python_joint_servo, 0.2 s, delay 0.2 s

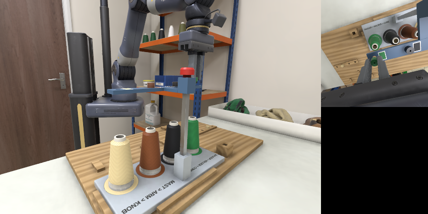R joints 61 40 62 1 79 -5, 319 -465 280, 1 1 -100, -83 -55 -1, 17. Torso joints 546. Base. Camera 150 -935 284, 13 97 -21, 99 -13 2
arm.servo_j([1.068, 0.694, 1.080, 0.013, 1.372, -0.083])
arm.gripper.move(0.017)
torso.move(0.546)
base.move(0.000, 0.000, 0.000)

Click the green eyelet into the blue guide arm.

arm.servo_j([1.067, 0.698, 1.099, 0.012, 1.349, -0.082])
arm.gripper.move(0.000)
